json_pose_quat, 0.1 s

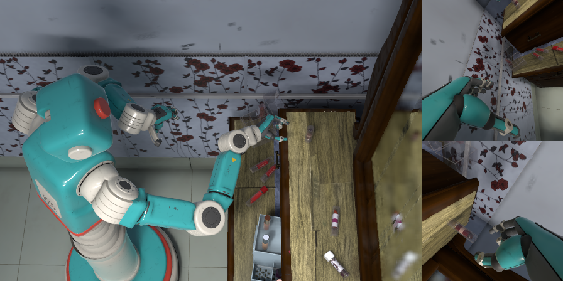R 506 -247 850, 57 -70 -42, 78 63 0, 22, tips 10 9 82, 10 53 83, 4 29 49, -7 27 43, -14 26 39. L 300 -13 836, 0 0 -100, -100 0 0, 63, tips 10 8 81, 14 -69 82, 3 -70 83, -8 -70 80, -19 -69 68. Camera -98 -689 2423, 26 32 -91, 72 -69 -4
{"right": {"position": [0.506, -0.247, 0.850], "rotation": [0.485, 0.361, 0.762, -0.233], "gripper": 0.022, "thumb": [0.010, 0.009, 0.082], "index": [0.010, 0.053, 0.083], "middle": [0.004, 0.029, 0.049], "ring": [-0.007, 0.027, 0.043], "little": [-0.014, 0.026, 0.039]}, "left": {"position": [0.300, -0.013, 0.836], "rotation": [0.000, 0.707, -0.707, -0.001], "gripper": 0.063, "thumb": [0.010, 0.008, 0.081], "index": [0.014, -0.069, 0.082], "middle": [0.003, -0.070, 0.083], "ring": [-0.008, -0.070, 0.080], "little": [-0.019, -0.069, 0.068]}}

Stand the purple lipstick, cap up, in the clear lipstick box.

{"right": {"position": [0.532, -0.247, 0.850], "rotation": [0.490, 0.345, 0.769, -0.222], "index": [0.010, 0.054, 0.083], "little": [-0.014, 0.026, 0.038]}, "left": {"position": [0.300, -0.014, 0.836], "rotation": [0.000, 0.708, -0.707, -0.001]}}
